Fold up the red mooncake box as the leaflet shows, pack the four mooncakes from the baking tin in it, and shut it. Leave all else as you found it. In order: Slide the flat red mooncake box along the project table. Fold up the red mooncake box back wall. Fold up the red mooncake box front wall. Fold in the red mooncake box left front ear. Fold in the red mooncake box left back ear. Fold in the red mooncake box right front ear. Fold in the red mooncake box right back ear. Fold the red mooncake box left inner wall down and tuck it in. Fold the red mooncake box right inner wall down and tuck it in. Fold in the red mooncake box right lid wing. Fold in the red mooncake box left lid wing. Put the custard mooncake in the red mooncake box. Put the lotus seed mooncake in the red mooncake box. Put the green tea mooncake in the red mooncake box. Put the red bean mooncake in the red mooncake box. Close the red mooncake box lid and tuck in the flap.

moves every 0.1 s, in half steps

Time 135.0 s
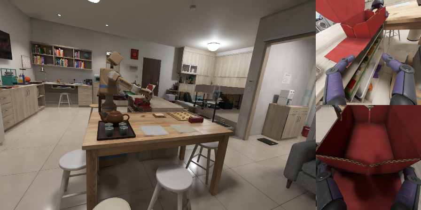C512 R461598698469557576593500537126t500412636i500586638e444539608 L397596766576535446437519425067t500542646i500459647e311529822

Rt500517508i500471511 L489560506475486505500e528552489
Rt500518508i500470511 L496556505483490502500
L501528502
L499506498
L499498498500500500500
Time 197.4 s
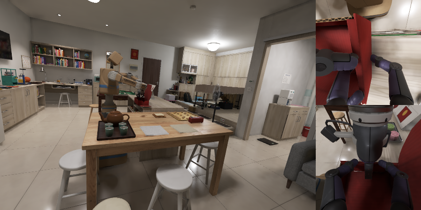C512 R437581758470560574593500537050t500466646i500532646e442530653 L436598760510597480464523591003t500511644i500492644e384505793

Ri500501501
hold
hold
R499530494 Lt500483492i500530482
R499534494
Ri500502501
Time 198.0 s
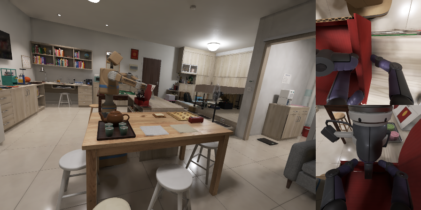C512 R437581758470559575593501537050t500466646i500532646e442530653 L436598760510597480464523591003t500511644i500492644e384505793

hold
hold
R498538492
R500540491t500501501i500503502
R500542491
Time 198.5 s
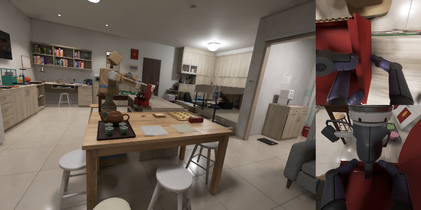C512 R437581758469558575593501537050t500466646i500532646e442530653 L436598760510597480464523591003t500511644i500492644e384505793

hold
hold
R498546492
R498548492i500504502
R500550491
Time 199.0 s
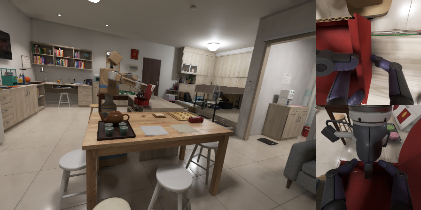C512 R437581758469558576593500537050t500466646i500532646e442531653 L436598760510597480464523591003t500511643i500491644e384505793

R498498501500500500500t500502501 L500498500500500500500
R498498501
Ri500504501 Li500530480
Rt500500499i500500499
R495498496
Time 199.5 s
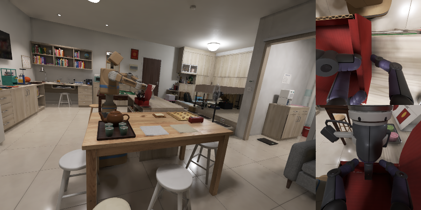C512 R437581758469558576593501537051t500468647i500535648e442531652 L437598760510597480464522591004t500511644i500491644e384504793

R496512493496500497500t500499499i500499499 L493504499
R496534489493500495500t500498499 L492508498499500503500
R496544484490500494500t500498500i500499499 L492510498
R499544482490500494500i500498499
Rt500497501
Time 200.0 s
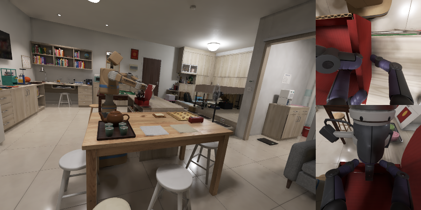C512 R436582759470559575593500537050t500469645i500535646e441531653 L437598760510597480464522591003t500511643i500491644e384505793

Rt500500501i500496500
Rt500504500i500491499
Rt500507499i500486498 L492506498t500486494i500529482
L490502499t500487495i500527483
Rt500506500i500487499 L490498499t500493498i500515493
Rt500504500i500491499 L488494500t500499500i500501500
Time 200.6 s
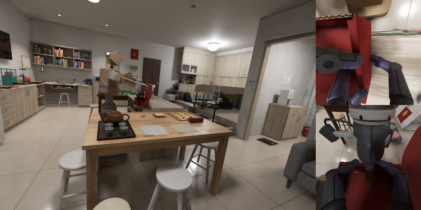C512 R436582759469559575593501537046t500469645i500532646e441531653 L436598760509597480464522591004t500511644i500491644e384505793

Rt500503501i500494500 L488492500i500501500
Rt500502501i500496500 L491494500498500501500t500499499
Rt500501501i500497500
Rt500499501i500497500
Ri500498500 Li500505498
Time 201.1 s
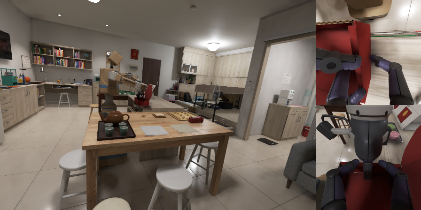C512 R436582759469559575593501537047t500469645i500533646e441531653 L435597760509597479464523590007t500511644i500487646e383504794

Li500506497
Ri500499500 Li500507497
R502536483t500498500 Li500508497
R501528486t500498501 Li500509496
R500516488 Lt500499499
R500506491i500500501 Li500510495
R500498491
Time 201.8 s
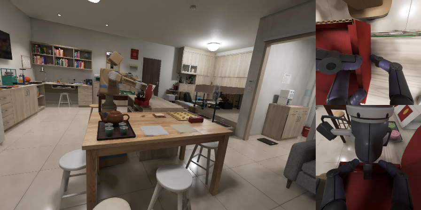C512 R436581759470561574593500537047t500469646i500533646e441530654 L435597760509597479464523590006t500511643i500488645e383504794

R499490489 Lt500498500i500511496
R499488489 Lt500503502i500503499
R500490491 Lt500500501i500506498
R498494496t500498500 Lt500498499
Rt500499500 Lt500497499i500504499
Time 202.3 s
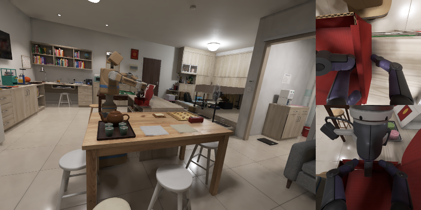C512 R437580757471562573593500537050t500467646i500533647e442529653 L435597760509597479464523590007t500513644i500490645e383504794

Lt500499500i500502500
R497498499 Li500501500
R496500502 Lt500500501i500500501
R496504500 Lt500501500i500499500
R498508496 Lt500501500i500499500
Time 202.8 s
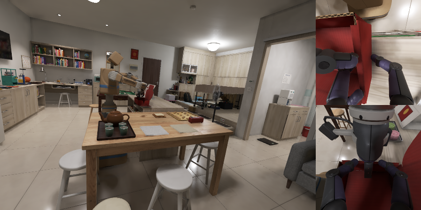C512 R436580758471562573593499537050t500467646i500533647e442529653 L435597760509597479464523590009t500514645i500488646e383504794

R501512493 L498498496
R501518490 Lt500499500i500501500
R501524490 L500496496t500501500i500499500
R501530490 Lt500504500i500496500
R501532490
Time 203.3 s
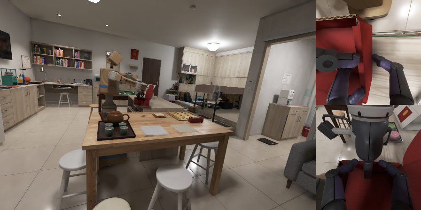C512 R436581758470560574593500538050t500467646i500533647e442531653 L435597760509597479464523590014t500517645i500486646e383504794

R501532490
Li500497500
Ri500501500
Lt500501501
Rt500500501
Li500499501
L498498501
